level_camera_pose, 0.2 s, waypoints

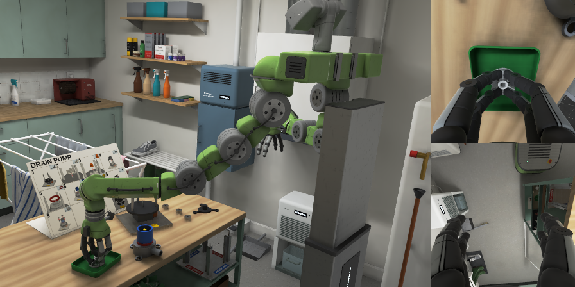R 307 549 1915, 0 100 0, -69 0 -73, 126, tips 18 -74 147, 18 74 147, -18 74 147, -18 -74 147. L -361 735 1160, 0 100 0, 91 0 -42, 0, tips 19 7 147, 18 -8 147, -18 -7 147, -18 8 147. Base. Camera 759, 1 26 96, 100 -5 0
R577637729500600500431500427126t500500500i500500500m500500500r500500500 L410684540500600500591500458000t500500500i500500500m500500500r500500500 B500500500

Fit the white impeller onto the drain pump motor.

L410680540501600500591500458000t500485491i500522487m500522487r500478487 B500501500
